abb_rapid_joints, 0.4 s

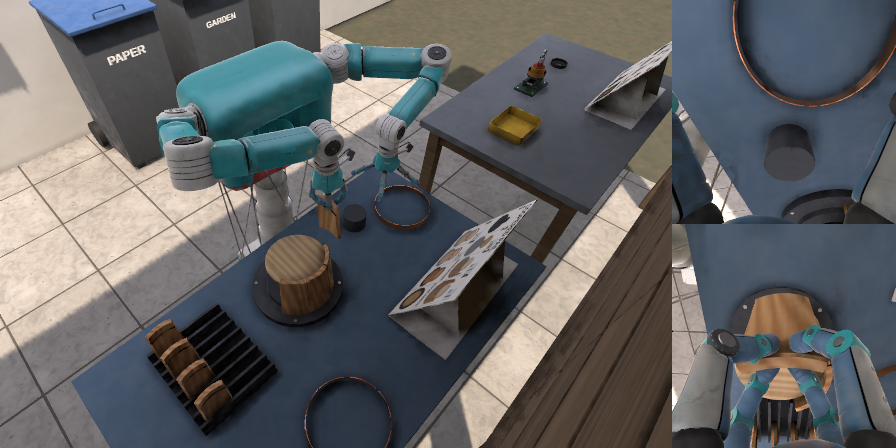R joints 109 44 -86 104 113 -77 118, 404 -70 273, -1 6 -100, 77 -63 -5, 14, tips 0 -14 120, 15 0 121, 0 14 121, -14 0 120. L joints 79 64 -83 128 -96 77 116, 354 217 125, 1 0 -100, 82 57 1, 126, tips 0 105 99, 104 0 100, 0 -104 100, -104 0 100. Torso joints 440. Base. Camera 972 -570 1067, -48 44 -76, 67 74 1
T_ROB_R: MoveAbsJ [109.0,44.5,-86.3,103.9,112.8,-77.3,117.8], vmax, fine, tool0;
T_ROB_R: g_MoveTo 14.0;
T_ROB_R: Set_thumb [0.0,-13.9,120.3];
T_ROB_R: Set_index [15.1,0.0,120.8];
T_ROB_R: Set_middle [0.0,13.5,120.6];
T_ROB_R: Set_ring [-14.1,0.0,119.9];
T_ROB_L: MoveAbsJ [79.0,63.9,-83.0,128.0,-95.7,76.6,115.7], vmax, fine, tool0;
T_ROB_L: g_MoveTo 126.1;
T_ROB_L: Set_thumb [0.0,104.9,99.0];
T_ROB_L: Set_index [103.9,0.0,100.4];
T_ROB_L: Set_middle [0.0,-104.0,100.3];
T_ROB_L: Set_ring [-104.0,0.0,100.3];
Set_torso [440.2];
Set_base [0.0,0.0,0.0];

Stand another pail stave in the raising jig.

T_ROB_R: MoveAbsJ [102.5,43.1,-93.7,107.9,102.6,-68.7,123.1], vmax, fine, tool0;
T_ROB_R: g_MoveTo 0.0;
T_ROB_R: Set_thumb [0.0,2.1,110.3];
T_ROB_R: Set_index [-12.5,0.0,101.3];
T_ROB_R: Set_middle [1.0,-11.5,102.6];
T_ROB_R: Set_ring [9.5,0.0,103.2];
T_ROB_L: MoveAbsJ [79.0,63.9,-82.9,128.0,-95.7,76.6,115.7], vmax, fine, tool0;
T_ROB_L: Set_thumb [0.0,104.5,99.0];
T_ROB_L: Set_index [105.2,0.0,99.1];
T_ROB_L: Set_middle [0.0,-105.8,98.1];
T_ROB_L: Set_ring [-105.9,0.0,98.1];
Set_base [-0.1,0.0,0.0];
